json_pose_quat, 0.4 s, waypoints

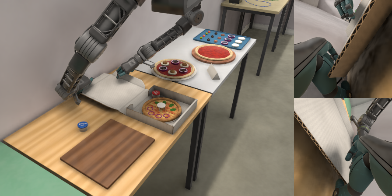R 316 12 34, 63 8 -78, 12 97 19, 30, tips 17 16 108, 16 78 108, 6 43 74, -10 41 66. L 449 179 19, 41 -55 -73, 29 84 -47, 30, tips 16 -16 107, 16 -78 107, 6 -44 74, -10 -41 66. Base. Camera -420 1196 811, 36 -75 -55, -90 -43 0
{"right": {"position": [0.316, 0.012, 0.034], "rotation": [0.327, 0.087, 0.938, 0.072], "gripper": 0.030, "thumb": [0.017, 0.016, 0.108], "index": [0.016, 0.078, 0.108], "middle": [0.006, 0.043, 0.074], "ring": [-0.010, 0.041, 0.066]}, "left": {"position": [0.449, 0.179, 0.019], "rotation": [0.244, 0.085, 0.926, -0.274], "gripper": 0.030, "thumb": [0.016, -0.016, 0.107], "index": [0.016, -0.078, 0.107], "middle": [0.006, -0.044, 0.074], "ring": [-0.010, -0.041, 0.066]}, "base": [0.000, 0.000, 0.000]}

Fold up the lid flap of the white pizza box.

{"right": {"position": [0.317, 0.014, 0.034], "rotation": [0.323, 0.086, 0.940, 0.068], "gripper": 0.029, "thumb": [0.016, 0.016, 0.107], "middle": [0.006, 0.044, 0.075]}, "left": {"position": [0.448, 0.176, 0.019], "rotation": [0.246, 0.086, 0.927, -0.270], "thumb": [0.016, -0.016, 0.106], "index": [0.016, -0.079, 0.108]}}
